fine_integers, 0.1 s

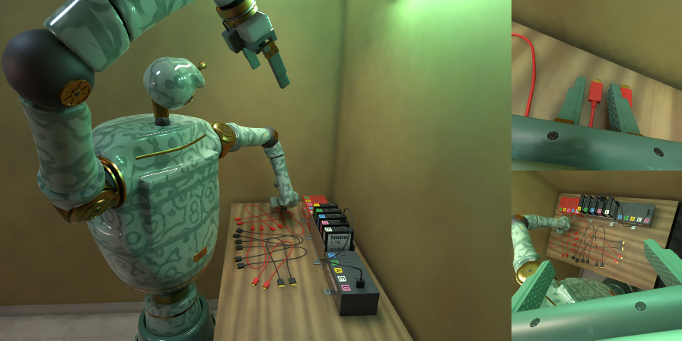R 366 21 691, 11 62 -78, 80 -52 -29, 110. L 87 680 27, -56 63 -54, 74 67 0, 28. Base. Camera 645 -542 700, -46 82 -34, 88 48 -2
36633,2125,69054,-22871,-11095,-5315,11000,8671,67992,2701,-8844,-19934,-4869,2778,0,0,0

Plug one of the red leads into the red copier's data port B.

36675,2119,69040,-22870,-11093,-5311,11000,8552,68149,1564,-8846,-19985,-4870,2778,-2,2,0
